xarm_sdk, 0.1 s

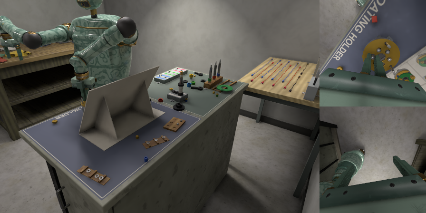R 321 -477 224, 0 0 -100, 0 -100 0, 110. L 410 172 87, 0 0 -100, -26 97 0, 10. Base. Camera 1187 952 578, -81 -36 -46, -41 91 0
right.set_servo_cartesian([320.7, -476.8, 223.7, 180.0, 0.0, 0.0])
right.set_gripper_position(850)
left.set_servo_cartesian([409.9, 171.7, 86.6, 179.9, -0.2, -165.0])
left.set_gripper_position(80)
base.move(0.0, 0.0, 0.0)

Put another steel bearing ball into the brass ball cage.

right.set_servo_cartesian([320.4, -476.8, 223.9, 180.0, 0.0, 0.0])
left.set_servo_cartesian([409.5, 171.3, 80.1, 179.9, -0.2, -165.0])
left.set_gripper_position(1)
base.move(0.2, 0.0, 0.0)
